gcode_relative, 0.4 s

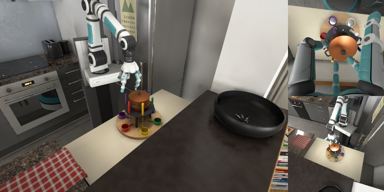R 450 99 330, 1 1 -100, 52 86 1, 70, tips 0 -44 147, 107 -35 135, 25 34 147, -25 34 147, -111 -36 130. Base. Camera 1253 -240 809, -73 40 -55, 47 88 0

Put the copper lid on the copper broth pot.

G91 G1 X-36.3 Y-75.8 Z9.7 A0.0 B0.0 C0.0 S104.5
M100 (thumb) 0.0 -13.8 -0.1
M100 (middle) 8.3 10.4 -0.1
M100 (ring) -8.3 11.4 0.0
